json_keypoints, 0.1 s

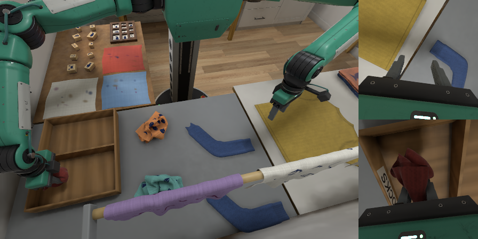R 585 -658 76, -1 0 -100, -100 0 1, 26. L 564 195 182, 16 6 -99, 35 -94 0, 60. Base. Camera 826 -283 719, -50 15 -85, 24 97 3
{"right": {"points": [586.7, -658.3, 196.1, 608.6, -658.4, 75.8, 562.4, -658.6, 76.3]}, "left": {"points": [544.4, 188.4, 300.4, 577.5, 157.8, 182.3, 549.7, 232.6, 182.1]}, "base": [0.0, 0.0, 0.000]}

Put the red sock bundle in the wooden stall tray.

{"right": {"points": [586.6, -659.8, 174.1, 608.3, -660.0, 54.0, 563.0, -660.2, 54.3]}, "left": {"points": [544.4, 188.3, 300.6, 577.5, 157.6, 182.4, 549.7, 232.4, 182.2]}}
